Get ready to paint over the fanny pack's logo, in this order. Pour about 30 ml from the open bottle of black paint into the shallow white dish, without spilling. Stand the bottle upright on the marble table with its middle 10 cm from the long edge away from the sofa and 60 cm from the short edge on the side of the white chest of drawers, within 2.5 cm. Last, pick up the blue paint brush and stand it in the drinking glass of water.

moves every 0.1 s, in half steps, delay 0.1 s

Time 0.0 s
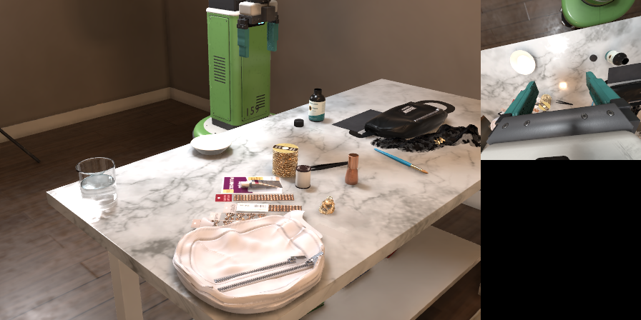C524 R516576597500600500572500569094e599521591

hold
R504500502503502501500
R513500506506504503500
R528500512511508507500
R543500519518512510500
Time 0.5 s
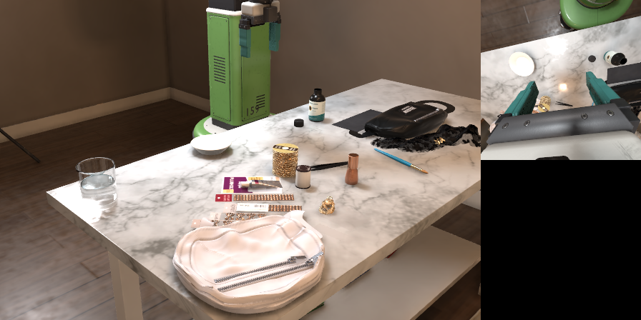C524 R519576598498600505574499567094e603521592

R554500524524516514500
R558500528527518514500e579486535
R561500529527520514500e574482535
R560500527527520514500e569482538
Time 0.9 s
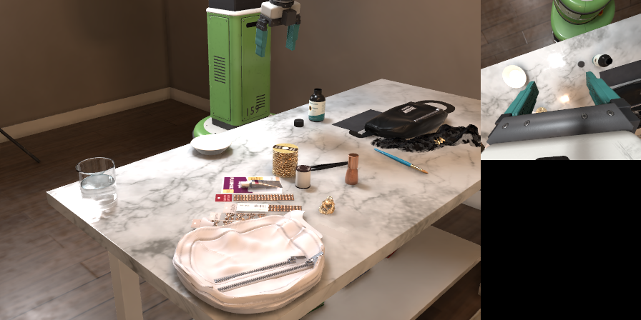C524 R531576604489597523583496556094e619519600

R560500527529518513500e563484540
R560498527529518513500
R563498528527518514500
R563498528527518514500
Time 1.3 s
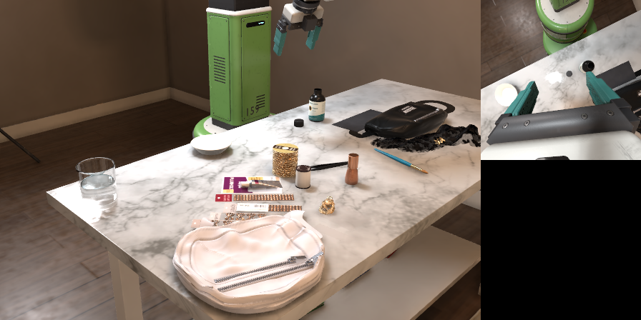C524 R544576610484589543590495544094e632516609

R562498526527518514500
R562498526527520514500
R559496526526518513500
R553496523523516512500
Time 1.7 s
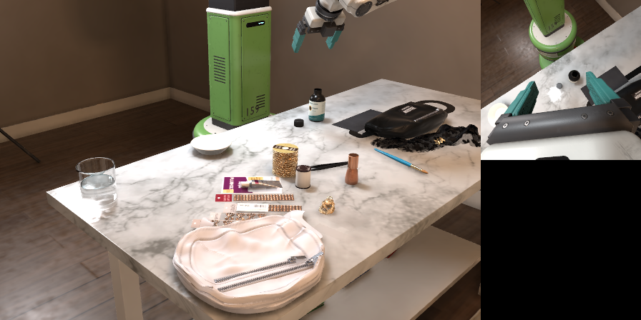C524 R557575615482577561595498530094e639513616

R541498518518512508500
R527498510512508505500
R513498506
R505500501503502501500
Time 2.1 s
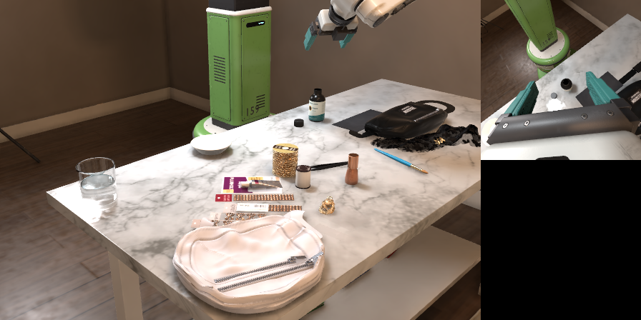C524 R563575618482570569597500524094e641512619

hold
hold
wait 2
R498508501e502504496
R498520501e502516496
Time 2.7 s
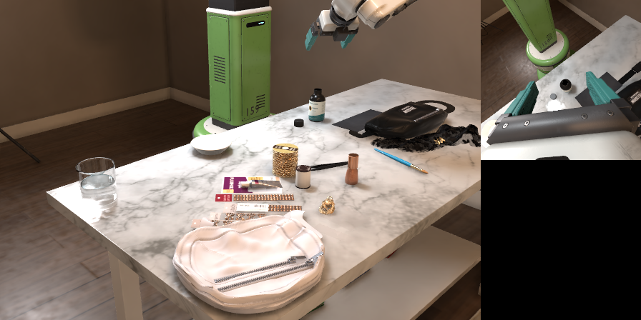C524 R563575618483569570597500524094e641513618

R500534500e502532499
R500544500e500542500
R500554500e498548501
R500550500e498546501
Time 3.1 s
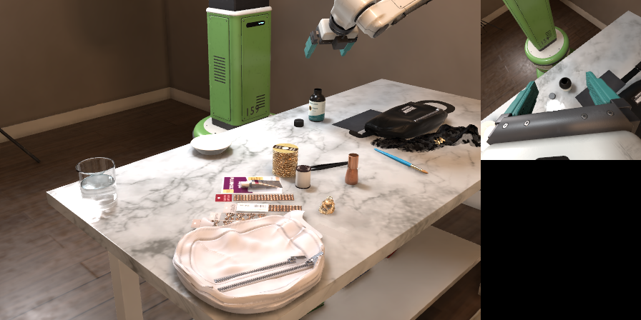C524 R563583618483569570597500524094e641521618

R500544500e501542502
R500540500e501542502
R500540500e500542500
R500540500e500542500
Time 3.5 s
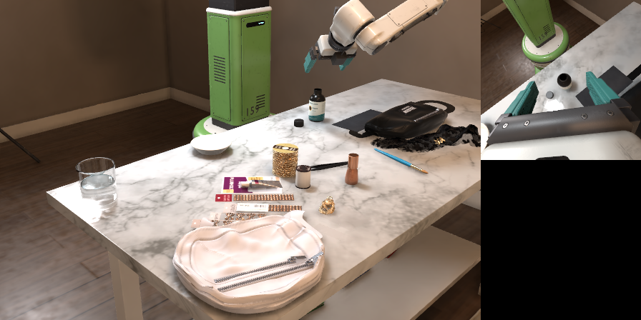C524 R563593618483569570597500524094e641530618

R500540500e502540499
R500540500e500542500
R500540500e500542500
R500542500e500542500
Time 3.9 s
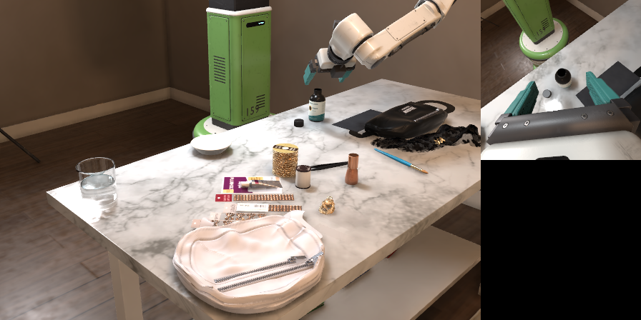C524 R563602618483569570597500524094e641539618

R500540500e500542500
R500532500e502538499
R498520501e503528498
hold
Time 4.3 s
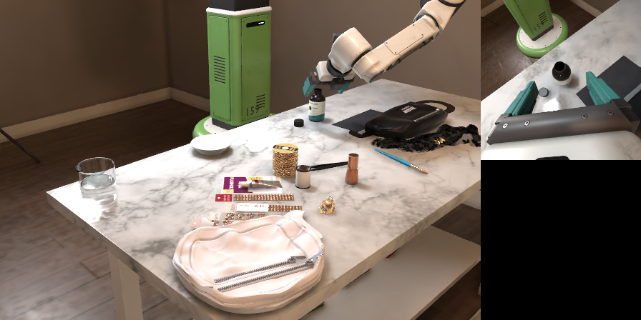C524 R563610618483569570597500524094e641547618

R500500500
hold
hold
hold
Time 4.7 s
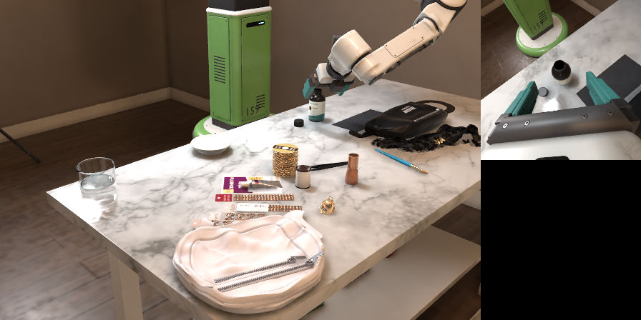C524 R563610618483569570597500524094e641547618

R498510508
R497520518
R494530529
R492538535
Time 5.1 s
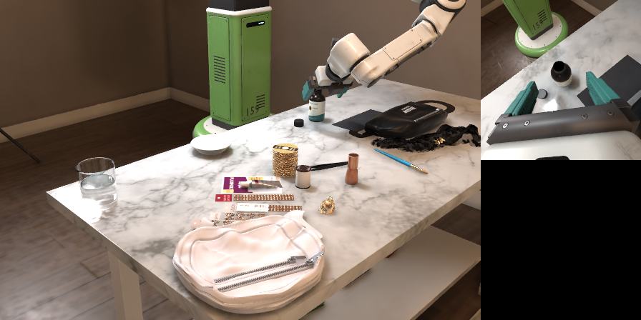C524 R563614621483569570597500524094e641549620

R493542539
R493542539
R492540537
R492538535
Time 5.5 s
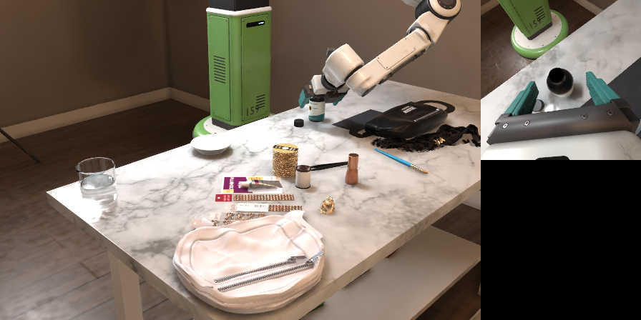C524 R561623630483569570597500524094e639553624

R496530525
R497518515
R498508508
hold
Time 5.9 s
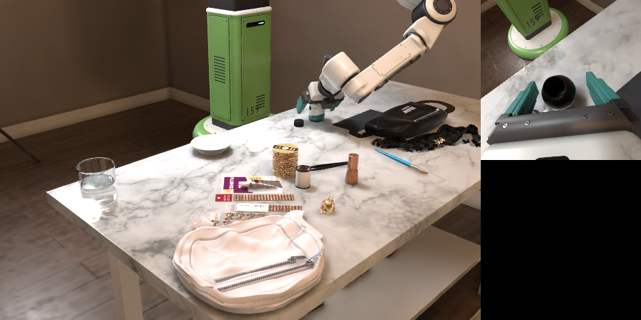C524 R560627634483569570597500524094e639555626

hold
R500500500500500500460
R500500500500500500460
R500500500500500500460
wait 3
R500498500500500500460
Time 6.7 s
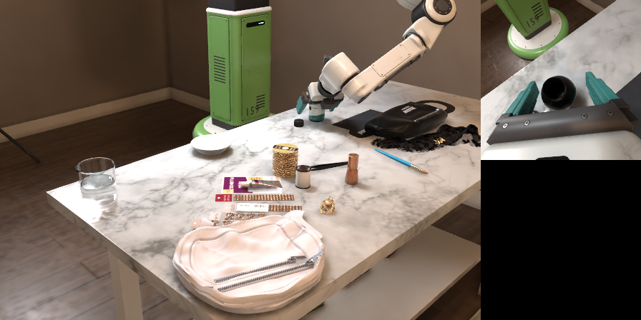C524 R560627634483569570597500524083e639555626

R500498500500500500460
R500500500500500500460
R500500500500500500460
R500500500500500500460
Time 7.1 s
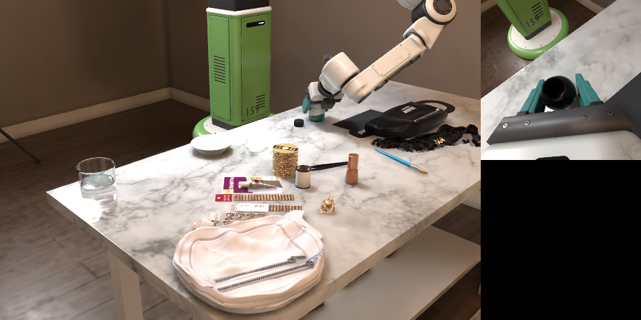C524 R560627634483569570597500524052e639555626

R500500500500500500490
R500500500500500500490
R500500500500500500490
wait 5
R500488500
R499472498
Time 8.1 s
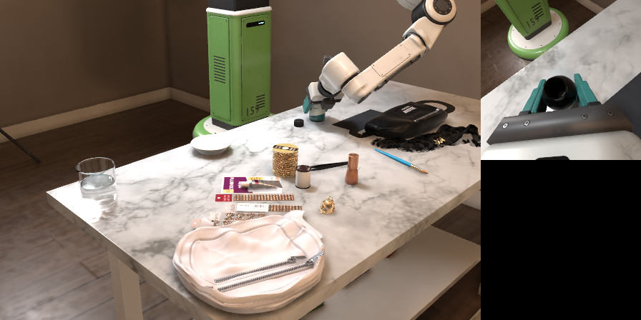C524 R560626634483569570597500524051e639555626

R495446496497498499500
R486430487497496499500
R463436468494490501500e500488479
R440456445489482502500
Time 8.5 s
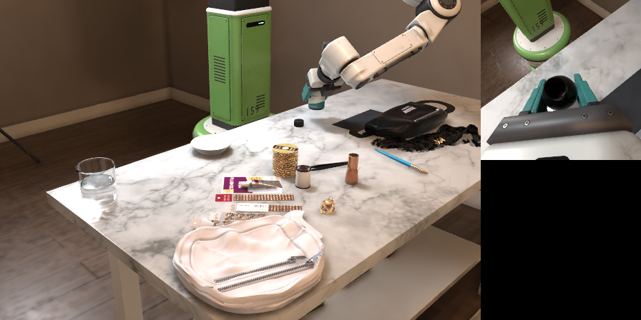C524 R557614630480571567596501527051e641552624

R424480429485476502500
R418496423483474503500
R414502421480474502500
R414504421480474502500
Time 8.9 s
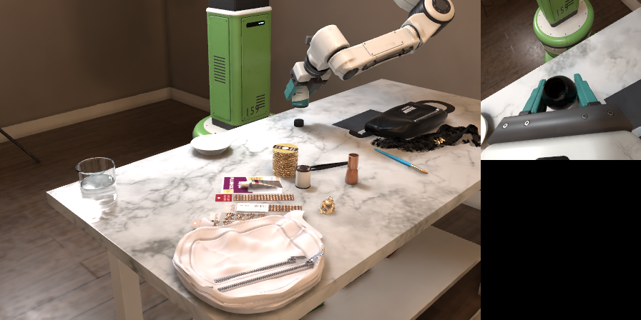C524 R540612614469578554590506543051e632557618

R415504418480474502500e450522467
R415504418480472502500e450518467
R415504418480472502500e449518468
R417504417480474502500e445518470
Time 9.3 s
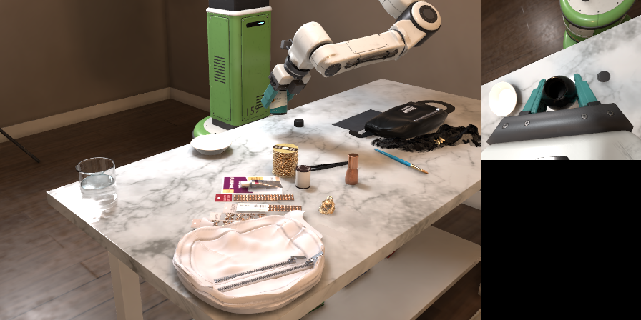C524 R522613597459584536580514559051e621561611

R417504417479474503500e442516469
R418504418479472503500e441512467
R418504418480472502500e439508466
R419504417480474502500e437504467
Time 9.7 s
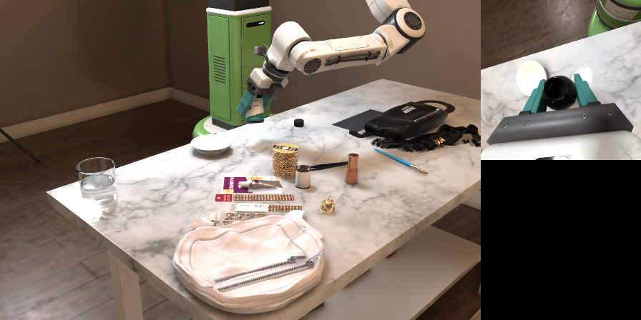C524 R505614580453587516567523570051e608564603

R425506419475476501500e440500468
R434508423469480499500e445496470
R448512435466486497500e456496477
R464516447464490493500e467496482
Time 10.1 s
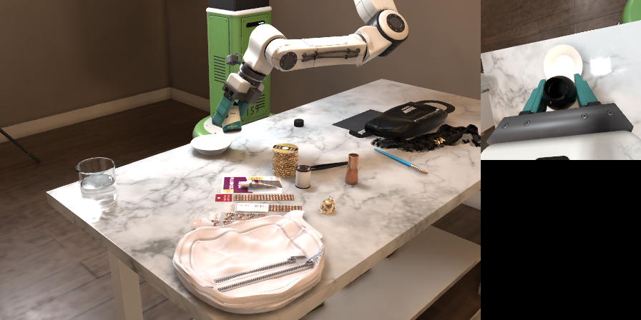C524 R491615564453588493558537573051e597563597

R476518456463494492500e474498487
R484516461462498490500e478498490
R488514468464500491500e481500495
R490510476470500492500e483502498
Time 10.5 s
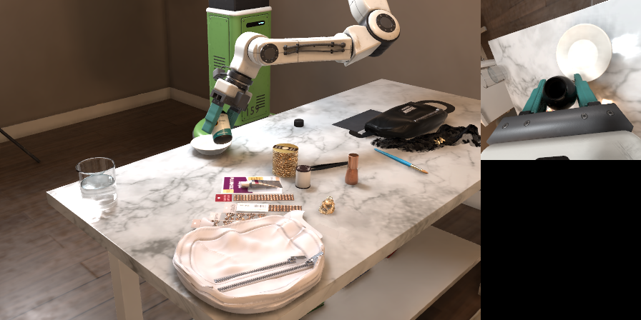C524 R487619556459586469559551563051e592563595

R494508482478500494500e488502500
R498506489486500496500
R500502496
hold
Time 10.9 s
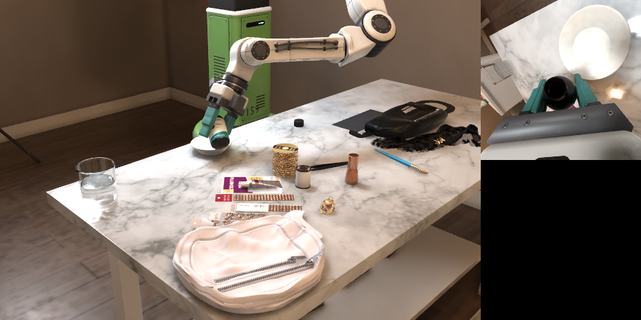C524 R486620553461583460560556557051e590563595

R500500500499500498500
hold
hold
hold
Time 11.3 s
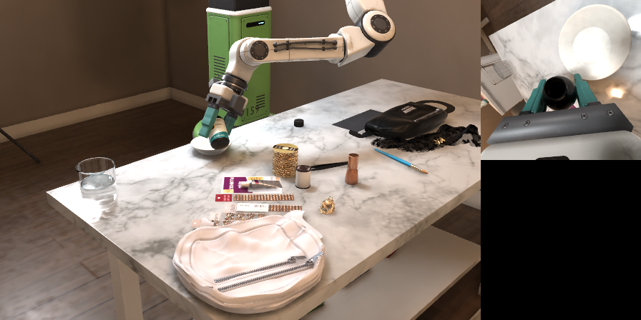C524 R486620553462583460560555557051e590563595

R500498500
hold
hold
hold
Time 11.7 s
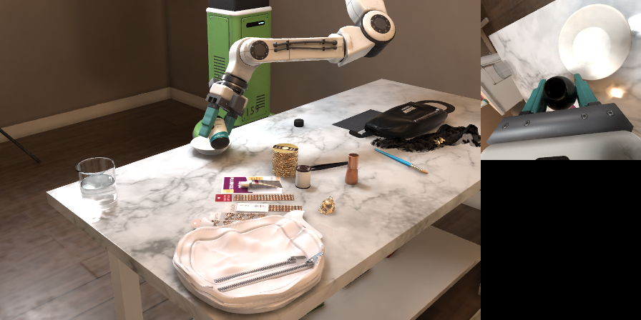C524 R486620553462583460560555557051e590563595

hold
hold
hold
hold
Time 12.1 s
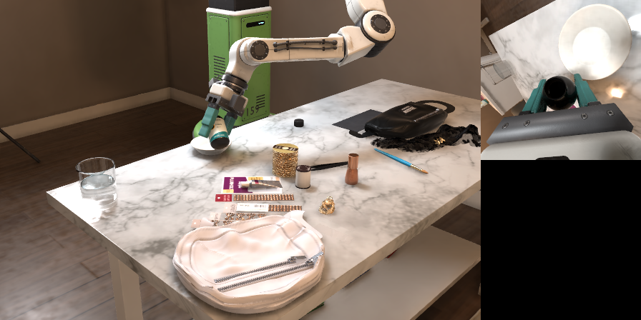C524 R486620553462583460560555557051e590563595

hold
hold
hold
hold
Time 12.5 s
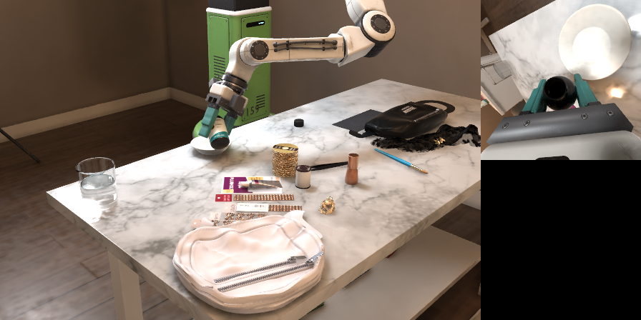C524 R486620553462583460560555557051e590563595

hold
hold
hold
hold
